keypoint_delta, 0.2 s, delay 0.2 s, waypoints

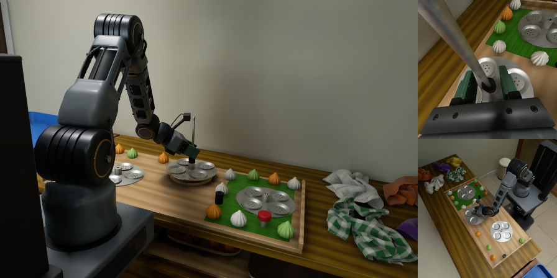R -35 351 957, 83 50 23, 26 0 -96, 43. Base. Camera 466, 2 30 95, 100 -7 0

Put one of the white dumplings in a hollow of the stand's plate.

R470501460497498512503498488 B500500499
